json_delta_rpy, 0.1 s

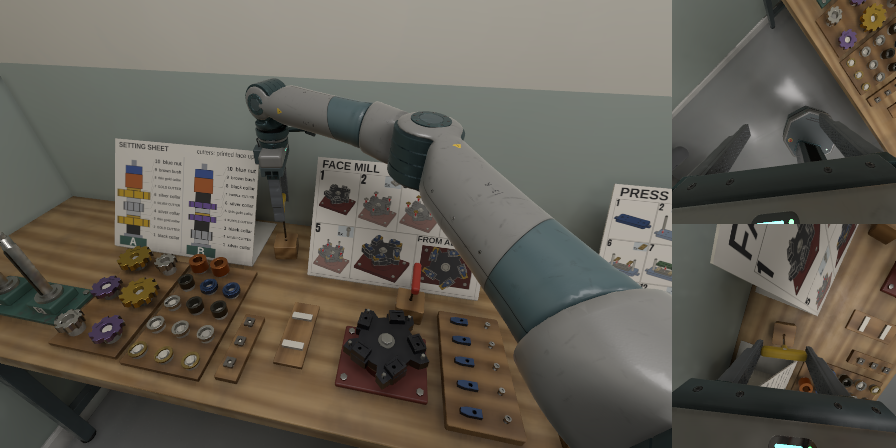R 785 -164 978, 0 0 -100, -92 38 0, 77. L 391 403 1125, 0 0 -100, 41 -91 0, 128. Base. Camera 136 -32 1417, 73 -31 -61, -39 -92 0

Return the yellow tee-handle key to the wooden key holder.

{"right": {"position": {"x": 0.1, "y": 0.4, "z": -2.1}, "grip": 0.52}}
